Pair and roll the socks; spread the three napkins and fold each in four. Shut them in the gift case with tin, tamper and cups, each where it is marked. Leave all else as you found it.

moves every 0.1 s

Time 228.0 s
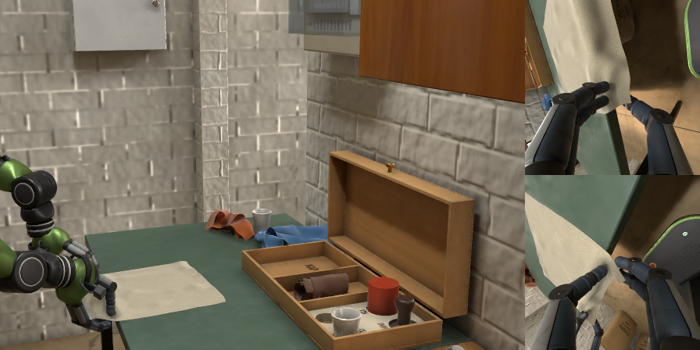C513 R424645563533584543449554433009t500485645i512511647m488511647e355547482 L403645613570571495429570505006t500512645i512488646m488489647e305550636

R499499499t500504500i500495500m500495500 Lt500495500i500505500m500505500
Rt500504500i500495500m500495500 L499500500t500495500i500505500m500505500
Rt500504500i500495500m500495500 Lt500495500i500505500m500506500
Rt500504500i500495500m500495500 Lt500495500i500505500m500506500
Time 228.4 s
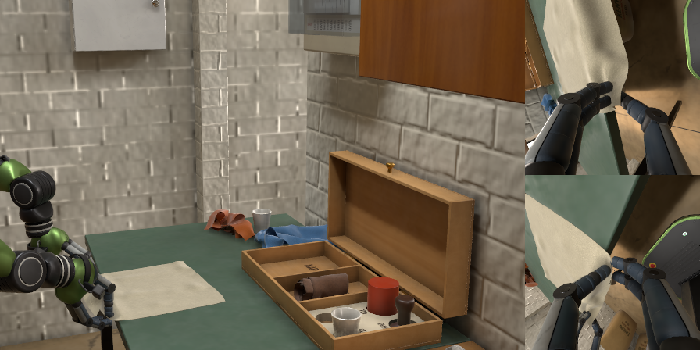C513 R423644562533584543449554433000t500490645i512505647m488506647e354547481 L402645613570571495429570505000t500508646i512492647m488493648e305549636

Rt500504500i500494500m500495500 Lt500494500i500506500m500507499
Rt500504501m500495500 Lt500498499i500507499
Rt500505500 Lt500492496i500506497m500508496
Rt500506499 Lt500482491i500513493m500516493
Rt500503498 Lt500473486i500519490m500522489
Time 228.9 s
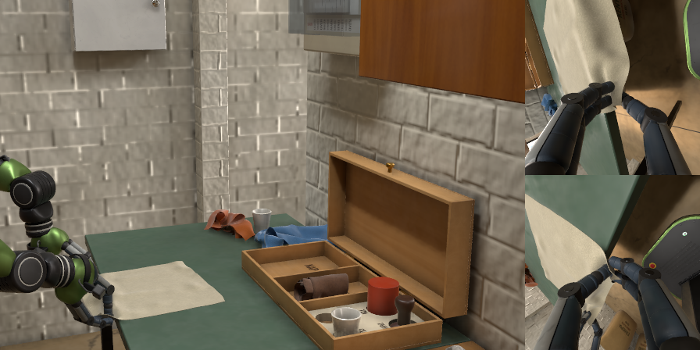C513 R423644562533584543449554433000t500492647i512503648m488504648e354547481 L402645613570571495429570505000t500508647i512495647m488494648e305549636

R500499501t500510495i500491496m500491496 L500499500t500472483i500521489m500524487
R501495501500500501500t500519490i500484492m500484492 L501495500500499500500
R502490502501500502500t500526485i500478488m500478488e487498507 L502489501499498501500
R504484502502500503500i500479488e477496516 L504483502499497501500t500475485
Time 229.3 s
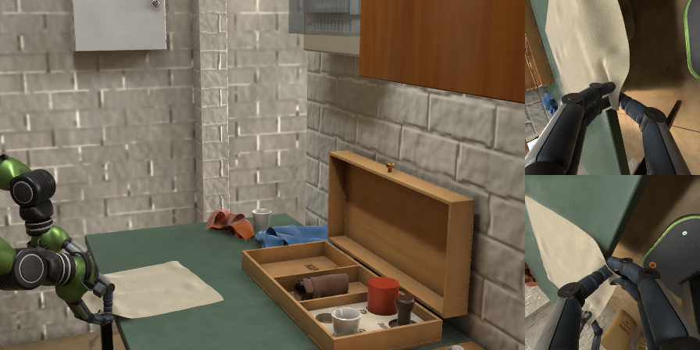C513 R424643563532584544449554433000t500493646i512502647m488502647e353546482 L402644613570571496429570505000t500505645i512496647m488496647e304549636

R507480502502500504500 L506478503499496502500
R508478503502500505500 L508475504499496502500
R510477503502500506500 L510475504499496503500
R511477504502500506500 L511475505499495503500
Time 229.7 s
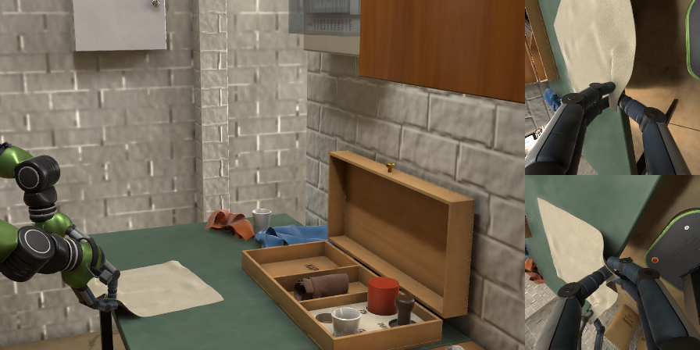C513 R426636564528584546446554435000t500493645i512501647m488501647e344545490 L404636614568573498427568500000t500505645i512496647m488496647e303549634

R513478504501500506500 L513476505499495503500
R514480505500500506500 L515477506499494503500
R516480506499500506500 L516479507498494504500
R518481507499500506500 L517480507498494504500
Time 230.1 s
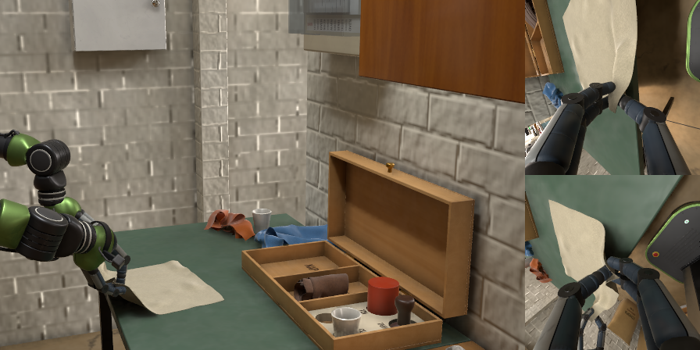C513 R431628566522586546443550435000t500493645i512501647m488501647e341545496 L409628616565576501425565495000t500505645i512496647m488496647e304550630

R519481508498500506500 L518482508498494504500
R520483508498500506500 L520483508499493504500
R522485509498500506500 L521485509499492505500
R523488510497500507500 L522487510498491506500
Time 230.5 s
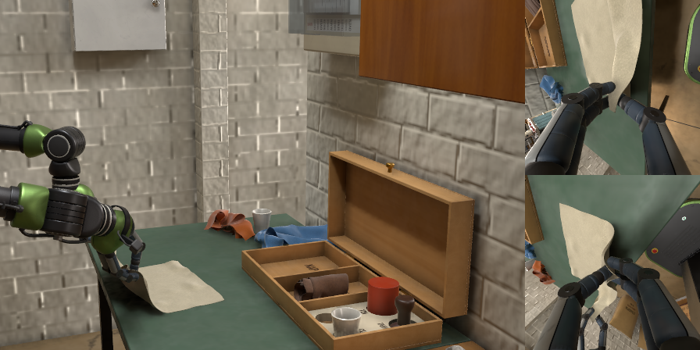C513 R437623568516588545440545434000t500493645i512501647m488501647e345548499 L415623619561579505422561487000t500505645i512496647m488496647e310553626

R524490510496500507500 L523489511498490506500
R525492510495500508500 L523492511497489507500
R525493510495501508500 L524494510497488507500
R526495510494501508500 L524496510497487508500
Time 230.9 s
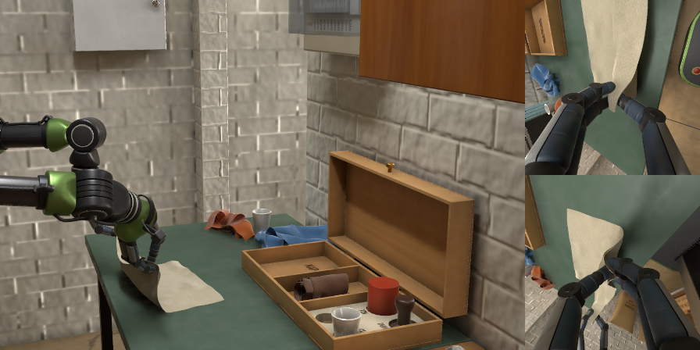C513 R445620572508591540436536432000t500493646i512501647m488501647e353553503 L423620623554584509420555476000t500505645i512496647m488496647e321557623

R525498511494501507500 L524498511497487508500
R525501511494500507500 L524501511497488508500
R525504511495500507500 L524504511497488508500
R524507510495500506500 L523507510497488507500
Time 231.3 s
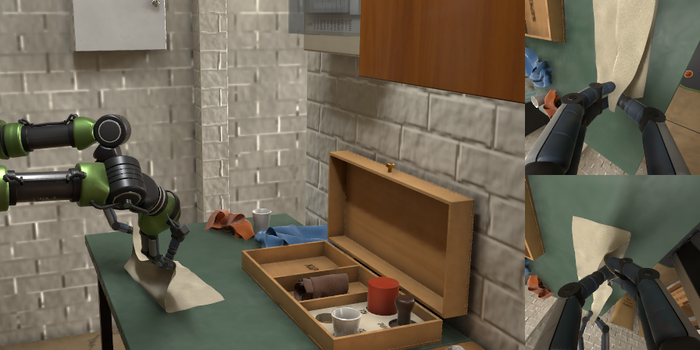C513 R454620575501594534433526430000t500493646i512501647m488501647e365558507 L431620627544589513420546462000t500504645i512495647m488496647e334561622

R523509510495500506500 L522509510497488507500t500476486
R522511510494500506500 L521511510498488507500
R521512509494500506500 L521512510498489507500
R520514509494501505500 L520514509498489507500
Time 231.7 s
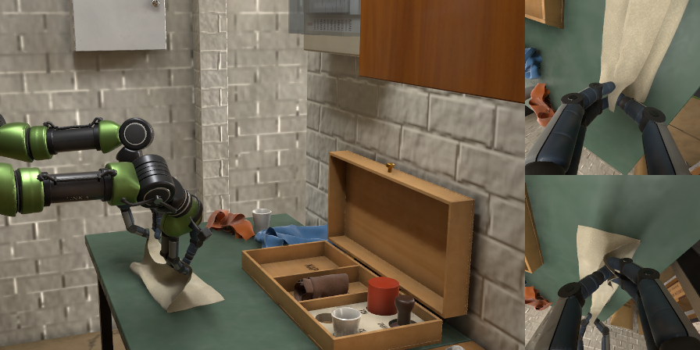C513 R462624578494596528432516429000t500493646i512501647m488501647e376561513 L438624630535592516422538450000t500504645i512495647m488496647e347562622

R519516508495501505500 L519516508497490506500
R518517508495501505500m500481489 L517517508497490506500
R517518508496500505500 L516518508497490506500
R516519508496500505500 L515519507498491506500
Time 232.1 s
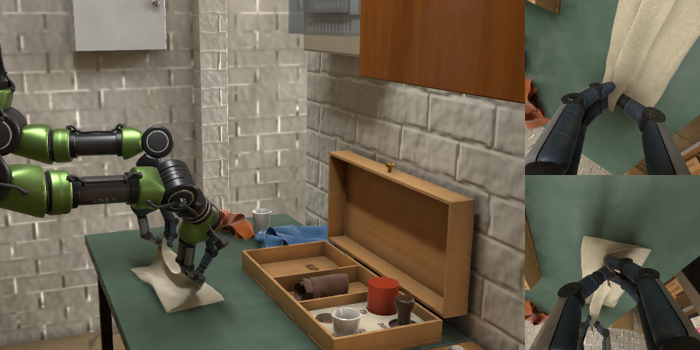C513 R468630581488597523430508429000t500493646i512501647m488501647e386562518 L445630633526595517426530440000t500504645i512495647m488496647e358562624

R515520507496500505500 L514520507498491505500
R514521506496500505500 L513521506498492505500
R512520505496501504500 L512520506498492504500
R510517504497501503500 L510517505498494503500
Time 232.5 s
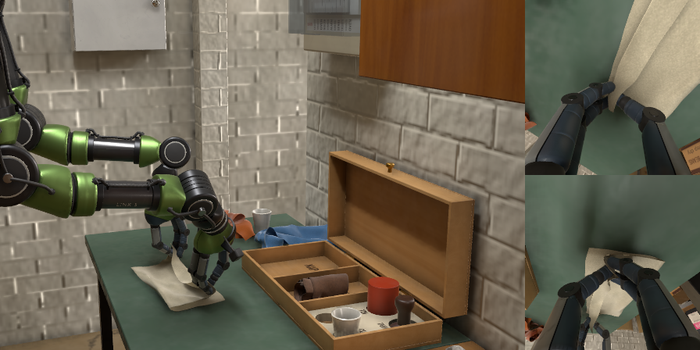C513 R473637583482597518430500429000t500493646i512501647m488501647e396562523 L450637635518597517431524432000t500504645i512495647m488496647e368560625

R507512503498501502500 L506513503499496502500
R504507502499500501500 L503507501
L500503500500499501500
hold
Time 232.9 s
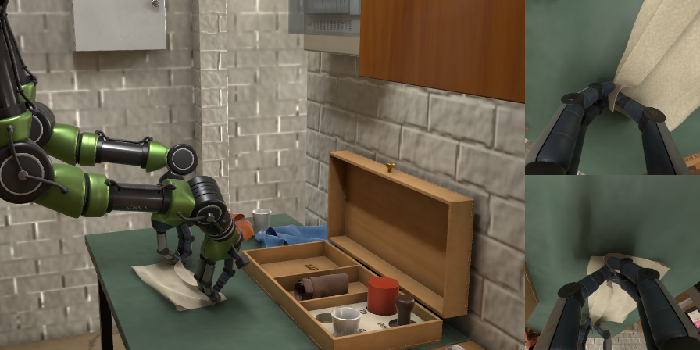C513 R475640584480597516430497429000t500493646i512501647m488501647e400561525 L451641636515597517433522429000t500504645i512495647m488496647e372559626

hold
hold
L498499500
R500500501 L495499501
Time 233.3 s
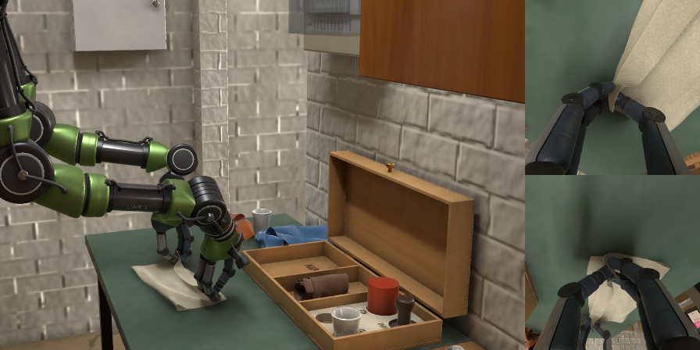C513 R475640584480597516430497429000t500493646i512501647m488501647e400561525 L451641636515598517433522429000t500504645i512495647m488496647e372559626

R500499503 L491499501
R500499504 L488499501
R500499504 L488499500
R500499504 L490499500
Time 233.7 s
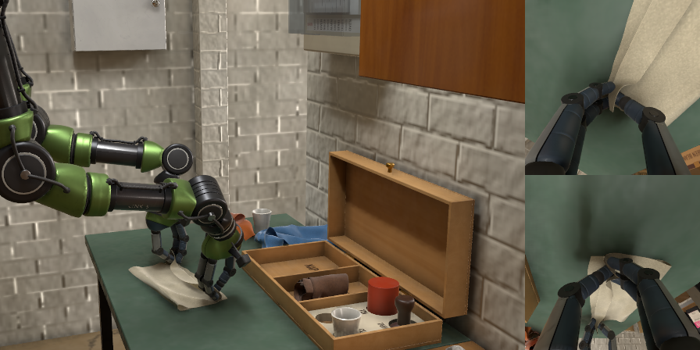C513 R475640586480597516430497429000t500493646i512501647m488501647e401561525 L448641637515597516433522429000t500504645i512495647m488496647e369560626

hold
hold
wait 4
R499499499 L498499500
hold
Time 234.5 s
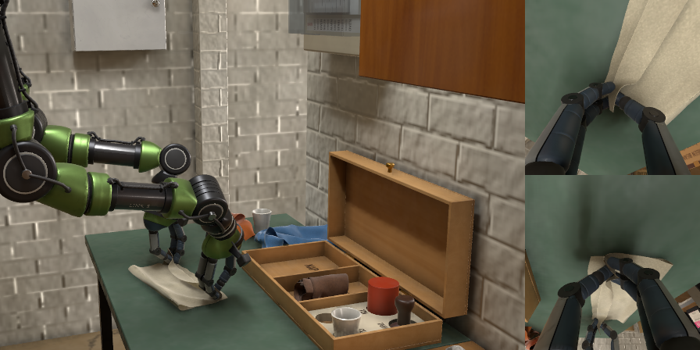C513 R475640586480597516430498429000t500493646i512501647m488501647e401561525 L447641637515598517433522429000t500504645i512495647m488496647e368560626

L498499500
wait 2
R499499500t500522487i500483490m500483490 L499499501t500479488i500518491m500519490
R500499501t500507494i500499496m500499496 L500498502t500495495i500503496m500503496
R502498503t500485499i500518500m500519500 L502498503t500518500i500488499m500484500
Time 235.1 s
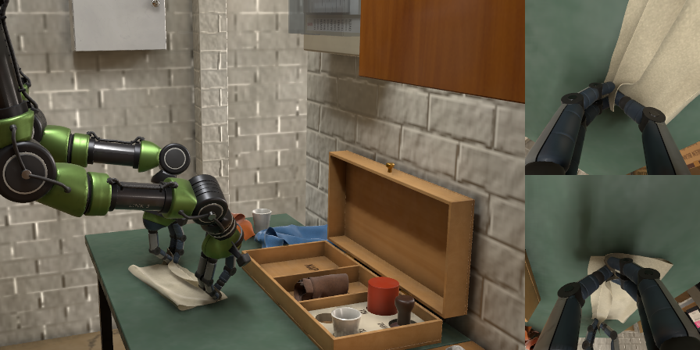C513 R475640586480597516430498429000t500493645i512502647m488501646e401561525 L446640637515598516433522429000t500504645i512495647m488496647e367560626

R504498504t500478500i500530500m500531500 L504498504t500524501i500475500m500471499
R505497505t500472502i500530501m500531501 L504498505t500528501i500473500m500471499
R505498506i500520500m500520500 L505498506t500519501m500481500
R505498506t500491501i500508500m500508500 L505498506t500509500i500491500m500493500
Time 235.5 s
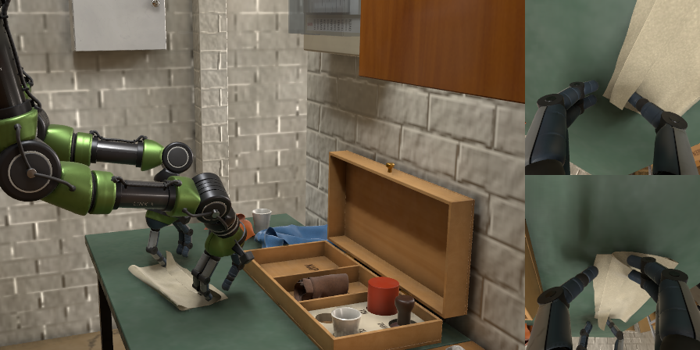C513 R477640588480597516430498429046t500468645i512531647m488531647e403561527 L448640639515598516433522429045t500531645i512470646m488468646e369560626

R505498506t500497500 L505498506
R505498506 L505498506
R505497506 L505498506
R505497506 L505498506
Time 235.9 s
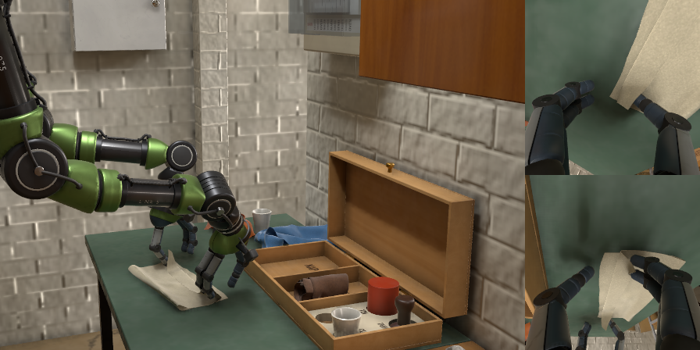C513 R479639590480597516430497429051t500465645i512533647m488533647e405560528 L450639641515598516433522429050t500534645i512467647m488467647e371560627

R505498505 L505497506
R504497505 L504496505
R504494504 L504494504
R503489504 L503490503
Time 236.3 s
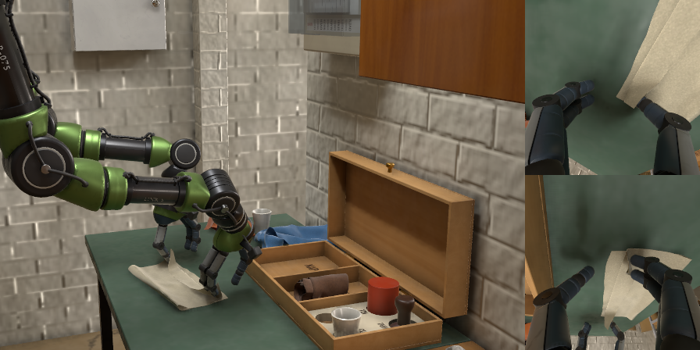C513 R481638592480597516430497429051t500465645i512533647m488533647e407560529 L452638643515598516433522429050t500534645i512467647m488467647e373559628

R502485503 L502485503
R502479502 L501479502
R501476501 L500476502
R500481501 L500481501
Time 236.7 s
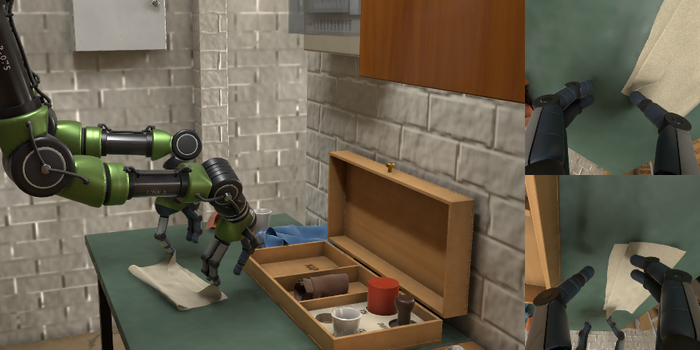C513 R482632593480597516430498429051t500465645i512533647m488533647e407560529 L453632644515597516433522429050t500534645i512467647m488467647e373559628

hold
R499496500
hold
hold
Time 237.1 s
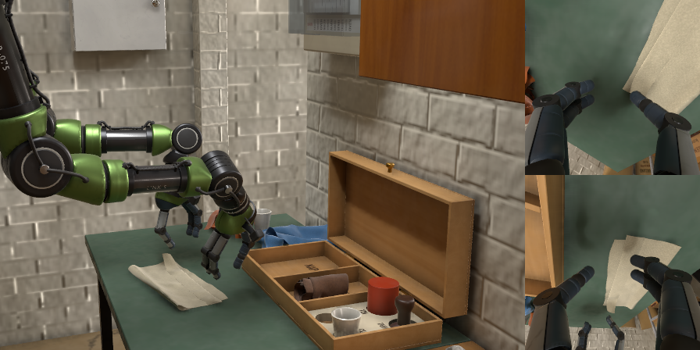C513 R482630593480597516430498429051t500465645i512533647m488533647e406560529 L453630644515598516433522429050t500534645i512467647m488467647e373559628

hold
hold
R500497497499498498500 L497499501500503499500t500503500i500497500m500497500
R501493493498496496500 L494499503501507498500
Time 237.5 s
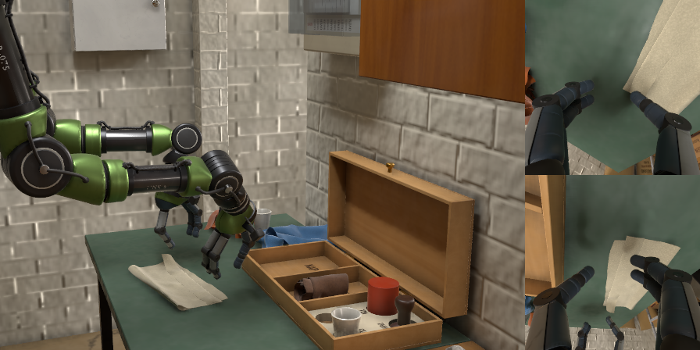C513 R482629592481597515430498428051t500465645i512533647m488533647e406560529 L453630644516597516432523430052t500535645i512466647m488466647e373559628

R503489488498493492500 L490500505501512498500t500503500
R504486484497490490500 L488500506502517497500
R504484480497489488500 L487500506502519497500
R505484478497488487500 L487500505502520496500
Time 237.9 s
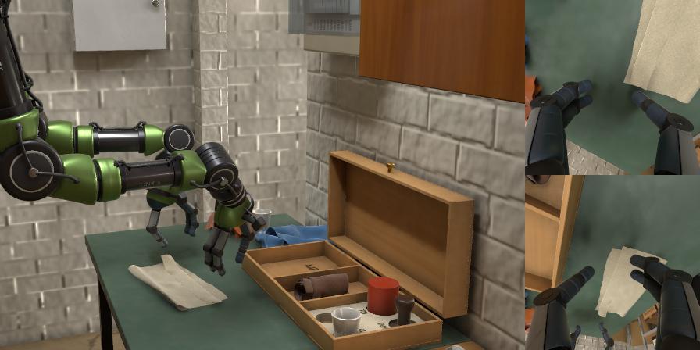C513 R484625587491599511439503421051t500465645i512533647m488533647e403561527 L449630646522596514421526445055t500537645i512464647m488464647e368560627

R506484477497488487500 L488500504502520496500
R507485476496488487500 L489501502502520496500
R507485475496488488500 L490501501503521496500
R507486474497488488500 L491501500503521496500
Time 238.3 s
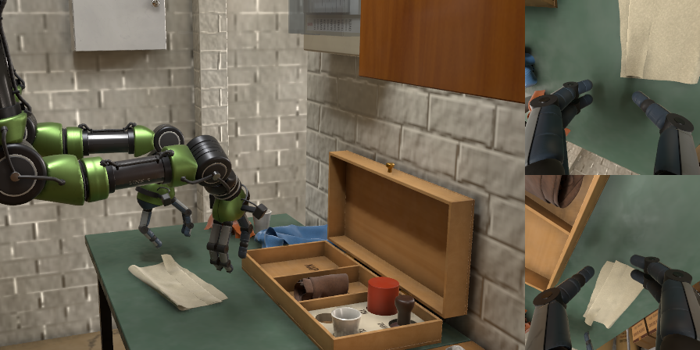C513 R487620579505600506452508413051t500465645i512533647m488533647e398562523 L446630647530595511411531466055t500537645i512464647m488464647e362561626

R506486473498487489500 L491501499502520496500
R506487471500485491500 L492501498502520496500
R507487469501484493500 L493503496501520496500
R507487468503483495500 L494506494501520496500
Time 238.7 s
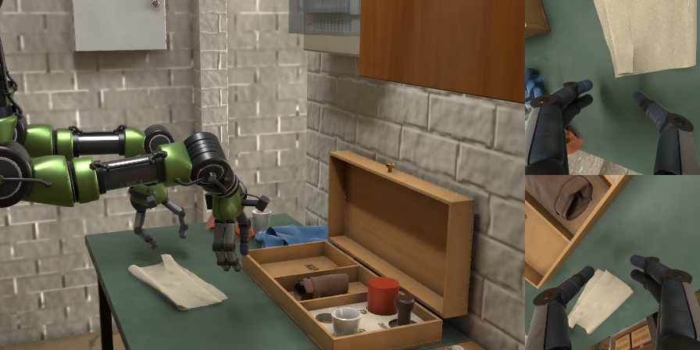C513 R489615569514599508468512406051t500465645i512533647m488533647e394562521 L444631646536593504407536488055t500537645i512464647m488464647e357562624

R507488466503483496500 L496508492500520496500
R507488465504483496500 L496510491500520496500
R507489464504483496500 L497510490500520495500
R506489465503484497500 L498511489500519495500
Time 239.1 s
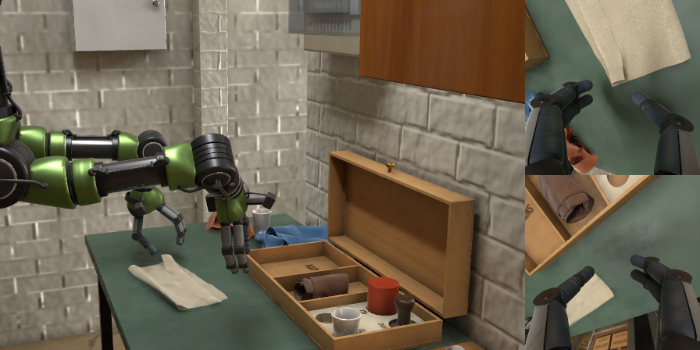C513 R492612557516597516489518402051t500465645i512533647m488533647e395562520 L443635643540591495409541510055t500537645i512464647m488464647e354562623

R505491470502486497500 L498510490500515496500
R503494476502489498500 L499508492500512497500
R501496486 L499504495
R500498493
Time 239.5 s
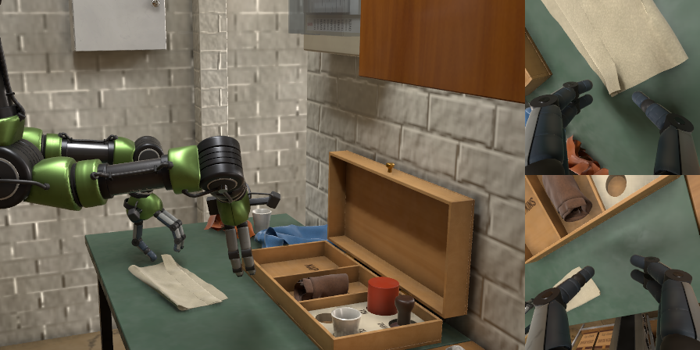C513 R493610550516597520501520402051t500465645i512533647m488533647e398562519 L443637640542590490413543522055t500537645i512464647m488464647e352562623

L499500499
hold
R499499500
hold
L501500499
L505500498
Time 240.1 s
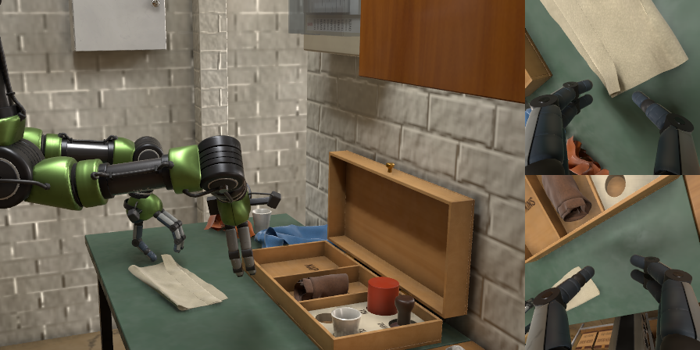C513 R493610550516597520501520402051t500465645i512533647m488533647e398562519 L443637640542590489413544522055t500537645i512464647m488464647e352562623

L510500496
L515500494
L517500492
L518500490
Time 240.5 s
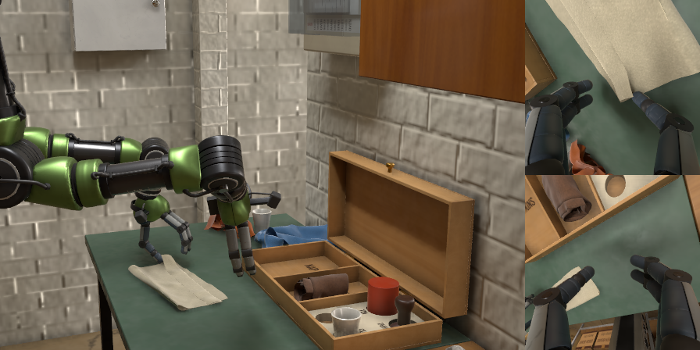C513 R493610550516597520501520402051t500465645i512533647m488533647e398562519 L448638638542590490413544522055t500537645i512464647m488464647e356562624

L518499488
L517500487
L517499486
L516500485
